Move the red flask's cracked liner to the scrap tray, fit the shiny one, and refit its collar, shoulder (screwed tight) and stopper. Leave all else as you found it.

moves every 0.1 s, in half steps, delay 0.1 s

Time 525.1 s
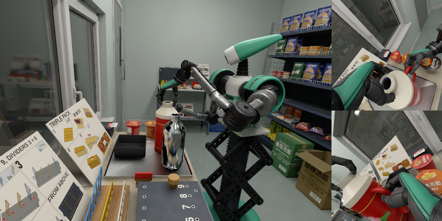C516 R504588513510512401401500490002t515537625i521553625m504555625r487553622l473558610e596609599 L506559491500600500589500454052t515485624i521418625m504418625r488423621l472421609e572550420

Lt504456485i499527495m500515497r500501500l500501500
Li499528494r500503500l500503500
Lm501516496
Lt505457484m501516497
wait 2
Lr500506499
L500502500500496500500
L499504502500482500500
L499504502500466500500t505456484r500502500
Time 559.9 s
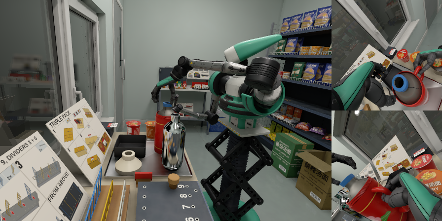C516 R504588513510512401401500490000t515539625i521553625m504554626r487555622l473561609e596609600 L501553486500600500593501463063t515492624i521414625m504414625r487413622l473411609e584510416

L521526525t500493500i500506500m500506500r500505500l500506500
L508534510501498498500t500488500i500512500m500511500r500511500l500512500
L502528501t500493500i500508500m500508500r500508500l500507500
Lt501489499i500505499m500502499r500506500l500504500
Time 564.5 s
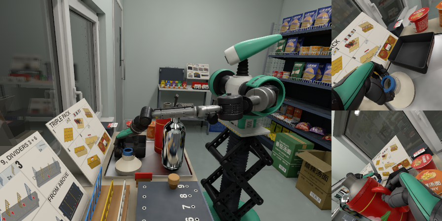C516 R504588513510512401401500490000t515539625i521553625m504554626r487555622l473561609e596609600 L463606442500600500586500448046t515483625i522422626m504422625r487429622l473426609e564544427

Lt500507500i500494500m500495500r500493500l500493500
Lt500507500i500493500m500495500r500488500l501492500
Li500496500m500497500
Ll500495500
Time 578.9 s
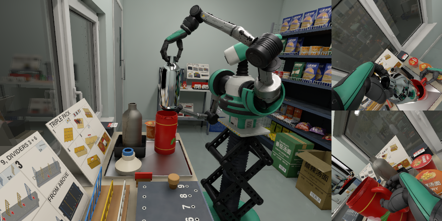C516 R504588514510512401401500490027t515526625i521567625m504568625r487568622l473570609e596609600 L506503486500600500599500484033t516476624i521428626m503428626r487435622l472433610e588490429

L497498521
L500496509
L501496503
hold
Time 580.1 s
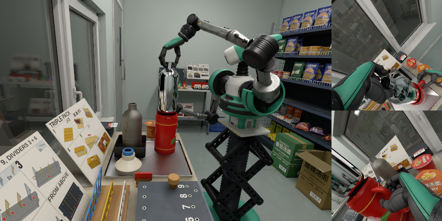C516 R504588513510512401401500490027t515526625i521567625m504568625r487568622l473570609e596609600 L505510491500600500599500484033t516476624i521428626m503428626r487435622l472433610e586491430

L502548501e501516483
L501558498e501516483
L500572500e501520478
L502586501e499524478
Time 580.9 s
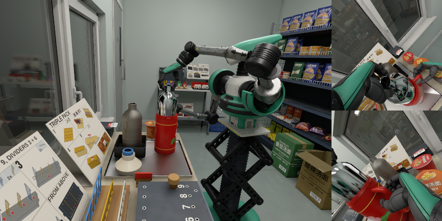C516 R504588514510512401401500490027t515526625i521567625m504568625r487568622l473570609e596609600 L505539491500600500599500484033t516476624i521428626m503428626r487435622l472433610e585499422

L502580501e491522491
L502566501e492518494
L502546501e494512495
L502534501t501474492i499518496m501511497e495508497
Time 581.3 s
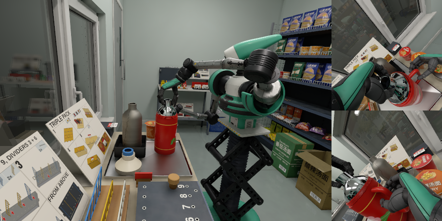C516 R504588513510512401401500490027t515526625i521567625m504568625r487568622l473570609e596609600 L505559491500600500599500484033t516476624i521428626m503428626r487435622l472433610e583504420

L502514501t500491498i499506499m500504499
Lt500501500i500499500m500499500r500499500l500499500
Lt500501500i500498500r500498500l500498500
Lt500501500i500498500m500498500r500497500l500497500
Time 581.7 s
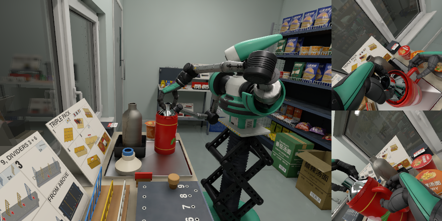C516 R504588514510512401401500490027t515526625i521567625m504568625r487568622l473570609e596609600 L505563491499600500599501484036t515478624i521427626m503428626r487435622l472433610e582505420

Lt500501500i500498500m500498500r500497500l500497500
Lt500506500i500495500m500494500r500493500l500493500
Lt500510500i500493500m500492500r500488500l500488500
L500498500t500507500i500496500m501495500r500489500l500489499
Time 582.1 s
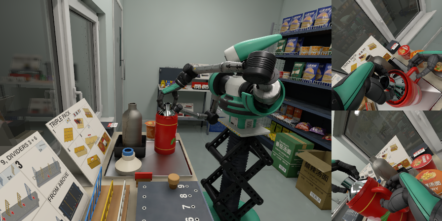C516 R504588514510512401401500490027t515526625i521567625m504568625r487568622l473570609e596609600 L505564491500600500599500484042t515481624i521424626m503424626r487431622l472428610e582505420

Lt500503500
hold
Lt500499500m500501499l500499500
hold
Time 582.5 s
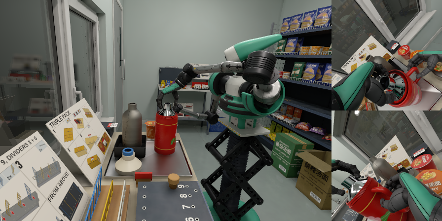C516 R504588514510512401401500490027t515526625i521567625m504568625r487568622l473570609e596609600 L505564491500600500599500484052t515487624i521419626m504420625r487420622l472417609e582505420

hold
L500476500500498500500t500505500i500495499m500494500r500494500l500495500
L498456495500496500500t500506500l501496501
L489466471500492500500
L478492443500490500500l500499500
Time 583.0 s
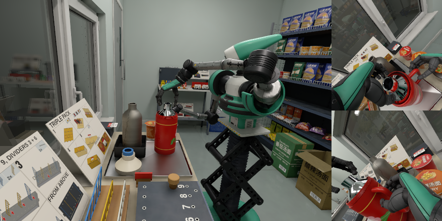C516 R504588514510512401401500490027t515526625i521567625m504568625r487568622l473570609e596609600 L505558490500600500599500486061t515491624i521415625m504415625r487415622l472412609e583504420

L470524427500490500500r500499500e515520476
L465546422500490500500l499497499e510526478
L463554423500490500500e507528479
L461556427500492500500
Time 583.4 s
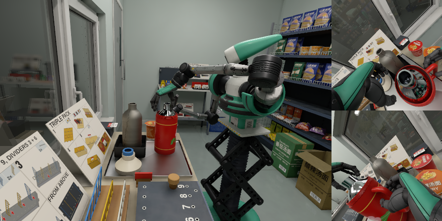C516 R504588513510512401401500490027t515526625i521567625m504568625r487568622l473570609e596609600 L498564475500600500600500494063t515493624i521414625m504414625r487414622l473413610e586507416

L457556432500492500500
L451558433499490502500
L444556439499490502500
L438556443500490500500e468526512
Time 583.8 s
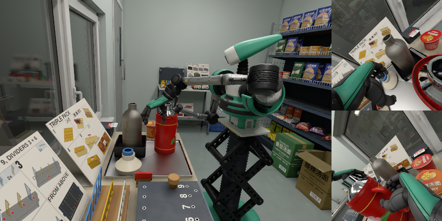C516 R504588514510512401401500490027t515526625i521567625m504568625r487568622l473570609e596609600 L489576460500600500600500500063t515493624i521414625m504414625r487414622l472412610e584514414

L433556449500490500500e459524521
L430556457499492502500e458528525
L426556459499492502500e451536530
L428554460501490503500e451538535
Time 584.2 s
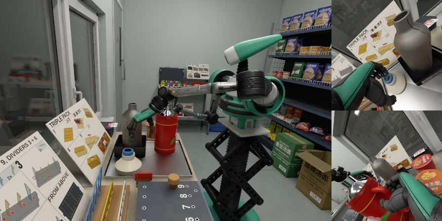C516 R504588514510512401401500490027t515526625i521567625m504568625r487568622l473570609e596609600 L474589449501600500600499506063t515493624i521414625m504414625r487414622l472412610e576520417

L438544467501492503500
L454534476499494502500
L475516488
hold
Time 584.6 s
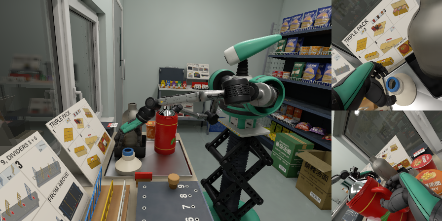C516 R504588513510512401401500490027t515526625i521567625m504568625r487568622l473570609e596609600 L463598442501600500599499512063t515493624i521414625m504414625r487414622l472412610e567528424

L499496502
hold
L499502502
L498518499
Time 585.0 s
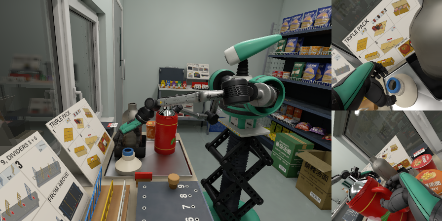C516 R504588514510512401401500490027t515526625i521567625m504568625r487568622l473570609e596609600 L462598442500600500599500512063t515493624i521414625m504414625r487414622l472412610e566529425

L496534498t500497500i500504500m500503500r500503500l500500499
L498536499t500491500i500510500m500508500r500508500l500506500
L499530497t500488500i500511500m500512500r500512500l500509499
L501518498t500489499i499505500m500502500r500506500l500507499
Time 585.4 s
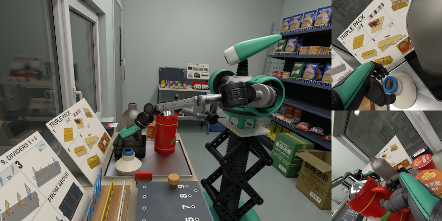C516 R504588514510512401401500490027t515526625i521567625m504568625r487568622l473570609e596609600 L462604441500600500599500512052t515487624i521421625m504420625r487419622l473417610e565532426

Lt500501500i500501500m500501500l500496499
Lt500499500i500501500m500501500r500503500l500499500
L500500500t501482497i500512499m500508499r500506500l500507500
Lt503464490i499519496m500511497
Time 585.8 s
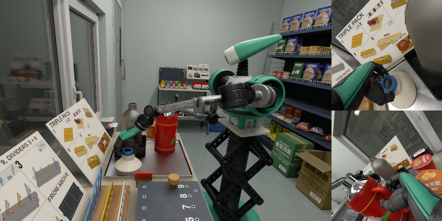C516 R504588514510512401401500490027t515526625i521567625m504568625r487568622l473570609e596609600 L462606441500600500599500512045t515484624i521423625m504424625r487425622l473419609e565533426

Lt504457484i499524494m500512497
Lt504462487i499523494m500510497
Lt504465488i499524494m501512497r500503500l500503500
Lt503471492i499520496m501511498
Lt503478494i499516497m501508498
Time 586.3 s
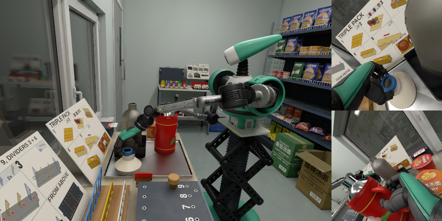C516 R504588514510512401401500490027t515526625i521567625m504568625r487568622l473570609e596609600 L462606441500600500599500512040t514480624i521424625m504425625r487430622l473427609e565533426

L502496501t502486497i500511498m500506498
L503474503500502500500t501492499i500509499m500504499
L508448510500504500500t500494499i500507499e512468492
L526428530500506500500t500494499
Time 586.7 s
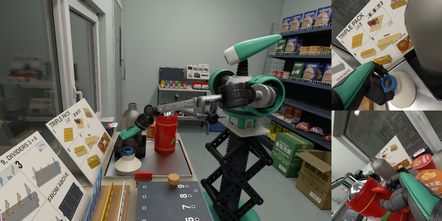C516 R504588514510512401401500490027t515526625i521567625m504568625r487568622l473570609e596609600 L462605442500600500599500512041t515481624i521424625m504426625r487432622l473429609e566532425

L544422547500508500500t501490499i499507499
L553424557500510500500t501484497i499510498m500504499
L556426561500510500500t502479496i499512498m500505499e535454481
L557428564501508498500t501479496i500513498e533456486
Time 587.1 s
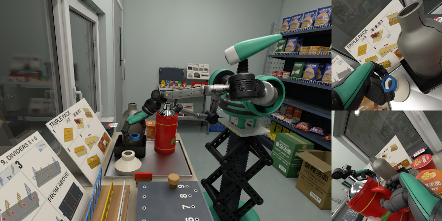C516 R504588514510512401401500490027t515526625i521567625m504568625r487568622l473570609e596609600 L470588450499600500600501506042t515483624i521424625m504426625r487432622l473429609e572522421

L557430564501508498500m501506499l500501500e528460491
L557428562501510498500t501481497e527460495
L557428562501510498500t501483497i499513498
L557428564501508498500t501485497i499511498m500506498
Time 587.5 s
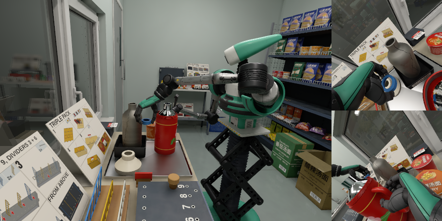C516 R504588514510512401401500490027t515526625i521567625m504568625r487568622l473570609e596609600 L481573464499600500600501499041t515481624i522424626m504426626r487432622l472430609e578513419

L557428564501508498500t501487498i499509499m500504499
L555428563499510497500t501490498i500508499
L557430564499510497500t501490499i500507499e515464511
L560438565501510498500t501491499m500503499e516464514
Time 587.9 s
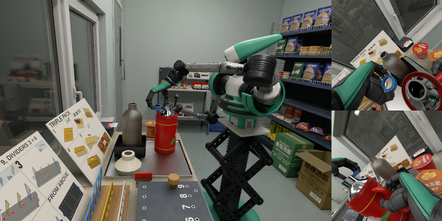C516 R504588514510512401401500490027t515526625i521567625m504568625r487568622l473570609e596609600 L493558477499600500600501493042t515482624i521424626m504426625r487432622l472430609e583506419

L558452564500510500500t501490499i499508499
L541496545500510500500t501489498
L520532523501508498500t501488498
L506536507
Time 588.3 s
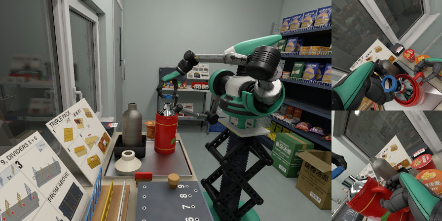C516 R504588514510512401401500490027t515526625i521567625m504568625r487568622l473570609e596609600 L505549490499600500599501486042t515483624i521425626m504426625r487432622l472430609e585501421

L499514502501502498500t501488498i500509498m500504499
hold
L502498501
Lt502484497i499510498
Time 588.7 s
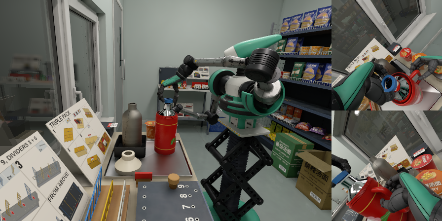C516 R504588513510512401401500490027t515526625i521567625m504568625r487568622l473570609e596609600 L505554490500600500599500484042t515483624i521425625m504426625r487432622l472430609e584502421

L497502497t502483497m500504499
L494504495i499511498m500505499
L495510496t501483497
L500516500
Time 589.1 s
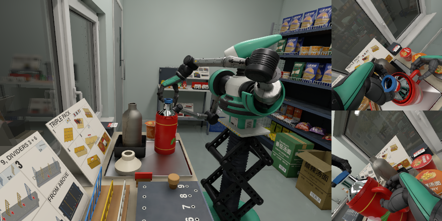C516 R504588514510512401401500490027t515526625i521567625m504568625r487568622l473570609e596609600 L505554490500600500599500484042t515482624i521425625m504427625r487432622l472430609e584503420

L502520501
L500518500
L500518500
L500518500t501484497i500510498m501504499
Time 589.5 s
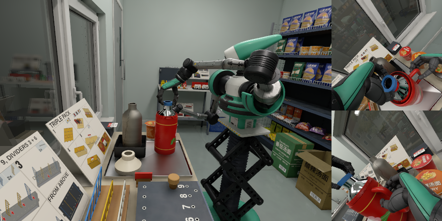C516 R504588514510512401401500490027t515526625i521567625m504568625r487568622l473570609e596609600 L505558490500600500599500484042t515482624i521425625m503427625r487432622l472430609e583504420

hold
L502508501500500500500
Le502494501
Lt501481497i500512498m500505499
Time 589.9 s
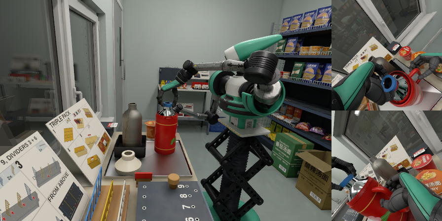C516 R504588514510512401401500490027t515526625i521567625m504568625r487568622l473570609e596609600 L505560490500600500599500484042t515482624i521425625m504426625r487432622l472430609e583505420

L500506500t501480496i500513498m500506499
Lt501485497i499510498m500504499
Lt500495500i499503500m500501500
Lt500501500i500499500m500499500r500499500l500499500
L500504500t500501500i500499500m500499500r500498500l500498500
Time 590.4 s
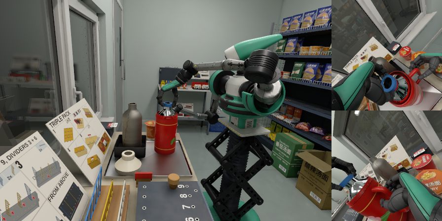C516 R504588514510512401401500490027t515526625i521567625m504568625r487568622l473570609e596609600 L505560490500600500599500484042t515482624i521425625m504426625r487432622l472430609e583504420

Lt500502500i500498500m500498500r500497500l500497500
Lt500502500i500498500m500497500r500497500l500497500
Lt500505500i500494500m500493500r500493500l500493500
Lt500506500i500494500m500493500r500487500l501490500
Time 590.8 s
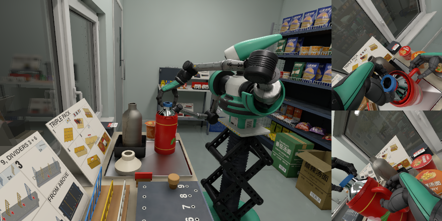C516 R504588514510512401401500490027t515526625i521567625m504568625r487568622l473570609e596609600 L505560490500600500599500484047t515485624i521422625m504424625r487429622l472427609e583504420

Lt500504500i500496500
Ll500494500
Ll499496500
hold
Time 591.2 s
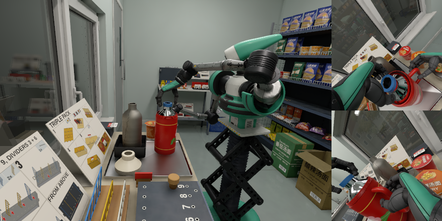C516 R504588514510512401401500490027t515526625i521567625m504568625r487568622l473570609e596609600 L505560490500600500599500484058t514490624i521417625m504417625r487417622l473416609e583504420

L500496500t501502500i500498500m500498500r500498500l500497500
L500474500500498500500t501507500i500493500m500492500r500493500l501496499
L498456495500496500500l501496499
R502500492 L489472471500492500500
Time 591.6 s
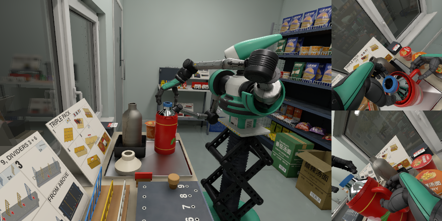C516 R504588514510512401401500490027t515526625i521567625m504568625r487568622l473570609e596609600 L505558490500600500599500484063t515492624i521414625m504414625r487414622l473412609e583503420

R502500486 L476504443500490500500l500499500
R502502481 L470538427500490500500l500499500
R502502481t500505500i500497500m500497500r501497500l500497500 L467558423500490500500e510526478
Rt500507500i500495500m500495500r501495500l500495500 L465564424500490500500l499498499
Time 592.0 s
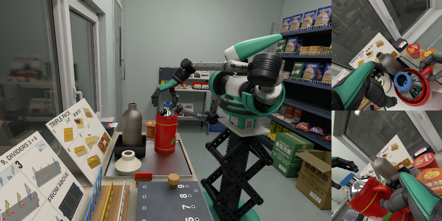C516 R504588511510512401401500490027t515526625i521567625m504568625r487568622l473570609e596609599 L500560478500600500600500492073t515497624i521410625m504409625r487410622l473409609e586506417

R501500498i500495500m500495500r500495500 L461564427500490500500
Rt500506500i500495500m500494500r500495500l500495500 L456564433500492500500
R500500500t500506500i500495500m500494500r500495500l500495500 L452566438500492500500l500499500
Ri500495500m500495500r500495500l500495500 L445566442499490502500
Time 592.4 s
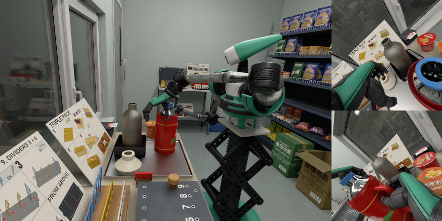C516 R505588510510512401401500490012t515534625i521561625m504561626r488562622l473564609e596610598 L491574463501600501600499498073t515497624i521410625m504409625r487410622l472407608e585513414

Rt500506498i500497499m500498499r500496500l500496500 L439566445499490502500e467524514
Rt501515494i500492497m500496498 L434566452499490502500e456524524
Rt500499500i500499500m500499500 L429564458499490502500
L428564460499492502500
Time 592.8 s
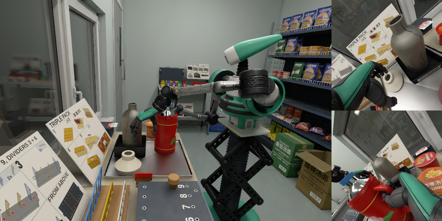C516 R504588510510512401401500490000t515544622i521555624m504556624r488557622l473559609e596610598 L478588451501600500600499505073t515497624i521410625m504409625r487410622l472407608e578519416

L429562463499492502500
L439552470501492503500
L453538478501494503500
L475520488
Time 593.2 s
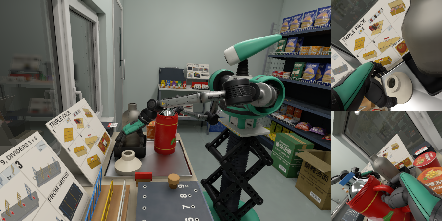C516 R504589510510512401401500490004t515537624i521556625m504556625r488557622l473559609e596610598 L464600443501600500599499511073t515497624i521410625m504409625r487410622l472407608e568528423

L490506498499498502500
L499498502
hold
L500502500
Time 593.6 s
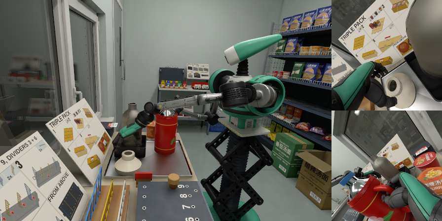C516 R505588510510512401401500490004t515537624i521556625m504556625r488557622l473559609e596610598 L462602442500600500599500512073t515497624i521410625m504409625r487410622l472407608e566531425

L498518504
L499534506t500497500i500503500m500503500r500502500l500502501e491508509
L500536504t500491500i500509500m500508500r500508500l500508501
L499528502t500487500i500513500m500512500r500511500l500512501
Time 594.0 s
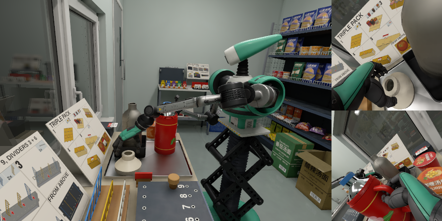C516 R504589510510512401401500490004t515537624i521556625m504556625r488557622l473559609e596610598 L462607443500600500599500512070t515496624i521412625m504411625r487411622l472408608e565532426

L500518500t500488500i500512500m500512500r500511500l500512500
Lt500502500i500511500m500512500r500511500l500510500
Lt501485498i500507499m500502499r500503500l500502500
Lt502466493i499514498m501504498
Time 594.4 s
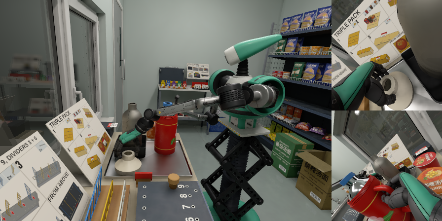C516 R505588510510512401401500490004t515537624i521556625m504556625r488557622l473559609e596610598 L461610443500600500599500512054t515492624i521423626m503423626r487425622l472424609e564534427

Lt504450485i499518496m501506498
Lt504455486i499522495m501510497
Lt504456485i499528493m501516496r500504500l500503500
Lt504458486i499530493m501518496
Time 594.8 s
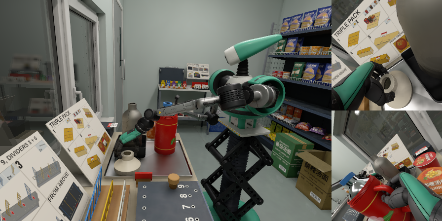C516 R505588510510512401401500490004t515537624i521556625m504556625r488557622l473559609e596610598 L462610443499600500599501512051t516484624i522419626m504418625r487423622l472422609e564534427

hold
hold
R498498504 L502474501501490498500t503457485i498529493r501505499
R499498506 L502442501501480498500
R500498509 L500408500500472500500r501503499
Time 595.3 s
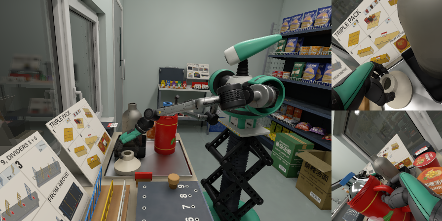C516 R504589510510512401401500490004t515537624i521556625m504556625r488557622l473559609e596610598 L462610443500600500599500513050t516485624i522420626m504419625r487426622l472425609e564533427

R500498509 L500392500498466499500e503440512
R500498509 L499384502498462499500e504438520
R498498510 L499384502498462499500e496444527
R498500510 L501386503500462500500e496450529
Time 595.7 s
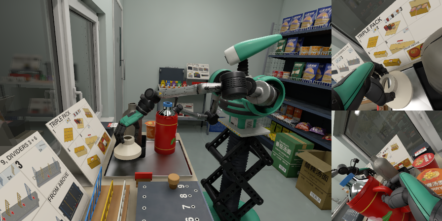C516 R504588512510512401401500490004t515537624i521556625m504556625r488557622l473559609e596609599 L462587443500600500592500538050t516485624i522420626m504419625r488427622l472425609e565522429

R498500508 L506388507500462500500e498450532
L514396517498462499500e496452538
L521404525499460497500e496456542
L532416537499460497500e499460539
